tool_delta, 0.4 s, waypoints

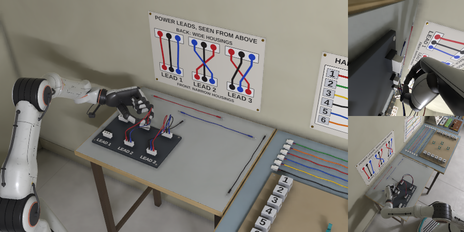R -169 1185 1395, 67 35 -66, 70 0 71, 0, tips 25 56 155, 27 75 156, 9 64 89, -15 61 79, -31 60 72. Base. Camera 2030, -4 64 77, 100 6 0

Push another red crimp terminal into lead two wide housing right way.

R502498496t501504498i501495497m500500500r500500499l501500500 B500500500
